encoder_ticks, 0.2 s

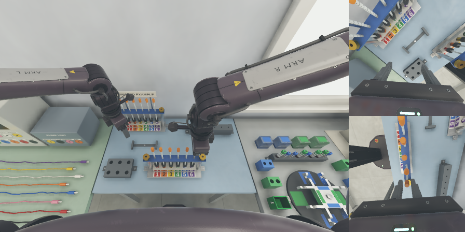R joints 121 22 -124 125 -57 13 97, 356 -82 1085, -2 -1 -100, 100 0 -2, 21. L joints 110 44 -127 103 -64 9 -83, 476 240 1042, 0 0 -100, -75 -66 0, 80. Torso joints 880. Base. Head 0 52. Camera 132 1 1584, 61 0 -79, 0 -100 0
3426,2303,632,3470,1396,2195,3153,21,3297,2553,599,3219,1315,2145,1105,80,880,0,0,2048,2048,2639

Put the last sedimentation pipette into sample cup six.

3426,2302,632,3470,1396,2195,3154,26,3297,2553,599,3218,1315,2145,1104,80,880,0,0,2048,2048,2639
